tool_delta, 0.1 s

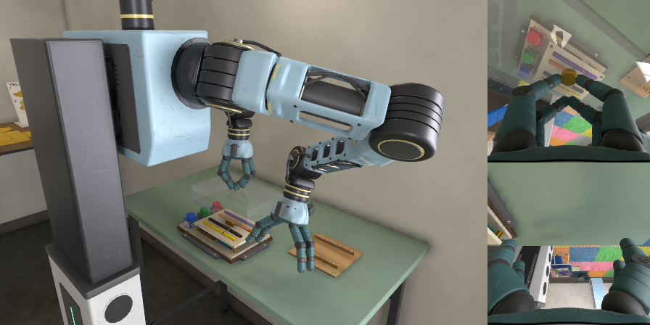R 78 480 681, -29 91 -28, 70 0 -71, 112, tips 19 -78 123, 19 78 124, -19 78 124, -19 -78 124. L -25 404 907, -7 99 -11, 97 4 -26, 17, tips 18 16 130, 19 -17 131, -19 -6 127, -19 5 127. Base. Camera 557, 0 35 94, 100 0 0

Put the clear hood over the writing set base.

R501500501500500500500t500500500i500500500m500500500r500500500 L462480508501499502486t500485494i500526487m500513493r500486492 B500500500
